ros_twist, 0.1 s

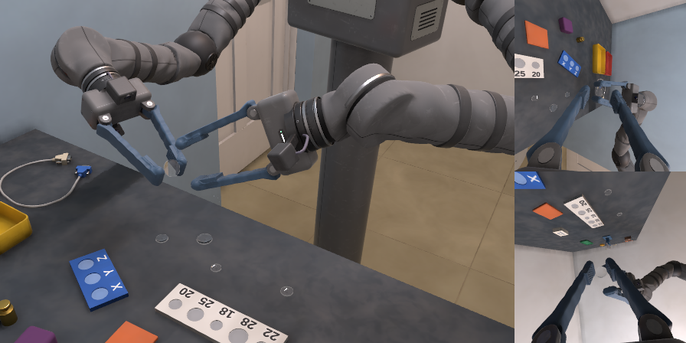R 644 126 995, 0 90 -43, -100 0 -2, 23. L 628 179 1025, 51 -75 -43, -1 -51 86, 44. Camera 970 661 1389, -58 -61 -55, -73 69 0

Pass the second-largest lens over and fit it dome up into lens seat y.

right_twist: {linear: {x: 0.000, y: 0.000, z: 0.000}, angular: {x: 0.00, y: 0.00, z: 0.00}}
right_gripper: {position: 0.021}
left_twist: {linear: {x: 0.003, y: 0.003, z: -0.002}, angular: {x: 0.00, y: 0.00, z: 0.00}}
left_gripper: {position: 0.044}
